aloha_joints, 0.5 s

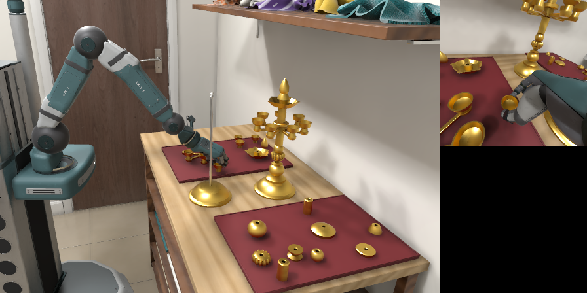R joints -5 22 122 -10 44, 617 78 43, 25 44 -86, 88 -48 1, 20, tips 15 22 124, 16 71 125, 7 44 68. Torso joints 472. Base. Camera 561 -1132 619, 5 92 -39, 100 -4 3
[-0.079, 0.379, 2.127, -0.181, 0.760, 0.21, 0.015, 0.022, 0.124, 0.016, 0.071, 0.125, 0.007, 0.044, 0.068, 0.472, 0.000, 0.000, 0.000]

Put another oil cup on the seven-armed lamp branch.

[-0.138, 0.259, 2.145, -0.080, 0.754, 0.05, 0.016, 0.032, 0.122, 0.017, 0.061, 0.123, 0.007, 0.044, 0.064, 0.472, 0.000, 0.000, 0.000]
